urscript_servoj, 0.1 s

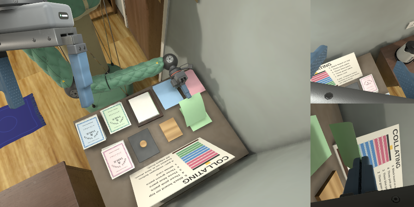R joints 28 0 -67 87 -55 -82 -9, 750 209 951, 97 -21 -15, 15 -3 99, 1. L joints 120 13 -90 97 80 -67 43, 760 -238 1591, 62 -38 -69, -67 -71 -21, 110. Torso joints 874. Base. Camera 946 -195 1859, -28 25 -93, 64 77 2
servoj([0.4898, -0.0066, -1.1653, 1.5097, -0.9560, -1.4247, -0.1583]) # right
rq_move(252) # right
servoj([2.0922, 0.2295, -1.5654, 1.6844, 1.3972, -1.1659, 0.7508]) # left
rq_move(0) # left
set_torso([0.874])
set_base([0.000, 0.000, 0.0000])

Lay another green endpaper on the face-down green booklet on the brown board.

servoj([0.4437, 0.0650, -1.1843, 1.6402, -0.9695, -1.4774, -0.1850]) # right
rq_move(255) # right
servoj([2.0920, 0.2292, -1.5654, 1.6832, 1.3977, -1.1658, 0.7497]) # left
set_base([0.000, 0.000, 0.0006])
